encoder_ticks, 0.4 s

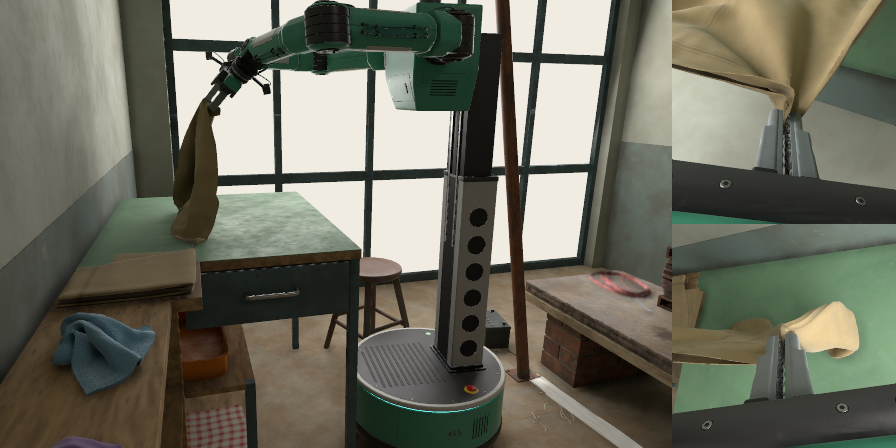R joints 86 56 -87 83 98 -47 9, 769 -333 1222, 55 42 -72, 34 -90 -27, 3. L joints 89 26 -94 94 -126 55 -101, 730 4 1201, 62 -31 -72, 14 95 -29, 3. Torso joints 831. Base. Camera 633 1587 1225, -17 -95 -25, -98 17 1
3032,2685,1058,2994,3162,1519,2146,3,3060,2341,976,3117,611,2671,903,3,831,0,0,2048

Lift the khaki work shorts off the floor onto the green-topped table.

3021,2726,1051,3031,3180,1508,2137,0,3055,2334,975,3153,610,2697,936,0,832,0,0,2048
